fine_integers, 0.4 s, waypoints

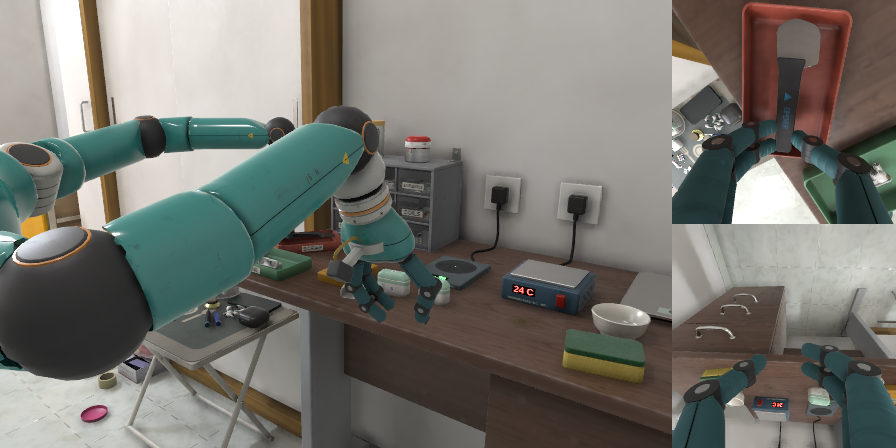R 684 -95 102, 34 21 -92, -71 70 -10, 38, tips 0 -28 145, 12 27 146, -12 27 147. L 555 504 42, 5 4 -100, 20 -98 -3, 13, tips 0 16 145, 12 -15 146, -12 -15 146. Camera 536 -670 365, 11 96 -25, 99 -11 0
68402,-9530,10206,-10798,25098,866,3780,0,-2807,14547,1151,2695,14642,-1152,2671,14655,55496,50423,4246,-30886,-3117,-831,1335,0,1574,14458,1152,-1491,14632,-1152,-1451,14590

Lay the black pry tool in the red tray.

68408,-9545,10192,-10799,25098,868,3804,0,-2905,14541,1151,2660,14634,-1152,2681,14649,55465,50361,2472,-30894,-3126,-851,0,0,-925,13154,1151,693,13642,-1152,526,13706
